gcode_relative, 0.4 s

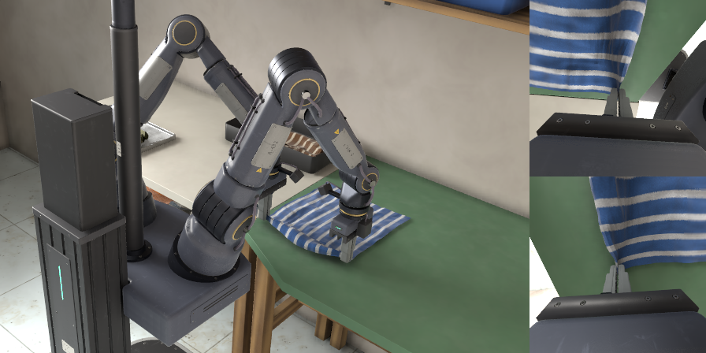R 304 -377 32, 2 0 -100, 100 1 2, 2. L 303 -122 32, 1 0 -100, -100 -1 -1, 3. Base. Camera -805 -975 919, 69 54 -49, 64 -77 7

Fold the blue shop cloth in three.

T1 G91 G1 X-0.3 Y0.0 Z3.1 A0.0 B0.0 C0.0 S0.0
T2 G91 G1 X0.0 Y0.7 Z3.1 A0.0 B0.0 C0.0 S5.3
